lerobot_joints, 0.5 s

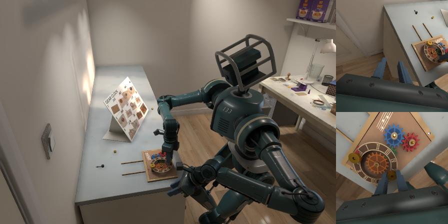R joints 77 13 -82 102 -102 98 121, 381 15 53, 0 -1 -100, -55 -83 1, 23. L joints 17 84 -20 133 -109 51 18, 428 269 115, 58 -34 -74, -51 -86 0, 32. Torso joints 320. Base. Camera 595 893 836, -19 -85 -49, -98 21 2
{"right_j1.pos": 76.6, "right_j2.pos": 12.9, "right_j3.pos": -82.0, "right_j4.pos": 102.1, "right_j5.pos": -101.7, "right_j6.pos": 98.2, "right_j7.pos": 121.0, "right_grip.pos": 21, "left_j1.pos": 17.0, "left_j2.pos": 84.0, "left_j3.pos": -20.3, "left_j4.pos": 132.7, "left_j5.pos": -108.5, "left_j6.pos": 50.7, "left_j7.pos": 18.2, "left_grip.pos": 29, "t1.pos": 319.7, "forward.pos": 0.0, "left.pos": 0.0, "turn_left.pos": 0.0}

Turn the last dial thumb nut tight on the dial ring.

{"right_j1.pos": 77.8, "right_j2.pos": 13.0, "right_j3.pos": -83.3, "right_j4.pos": 102.0, "right_j5.pos": -100.6, "right_j6.pos": 96.8, "right_j7.pos": 98.8, "right_grip.pos": 34, "left_j1.pos": 17.0, "left_j2.pos": 84.0, "left_j3.pos": -20.3, "left_j4.pos": 132.7, "left_j5.pos": -108.5, "left_j6.pos": 50.7, "left_j7.pos": 18.2, "left_grip.pos": 29, "t1.pos": 319.7, "forward.pos": 0.0, "left.pos": 0.1, "turn_left.pos": 0.0}
